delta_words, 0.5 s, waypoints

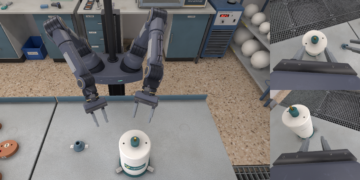R -160 776 514, 34 74 -58, -87 0 -50, 40. L 40 706 495, -24 77 -59, -92 0 38, 68. Base. Camera 1043, 1 72 69, 100 -1 0

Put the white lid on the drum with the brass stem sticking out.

done
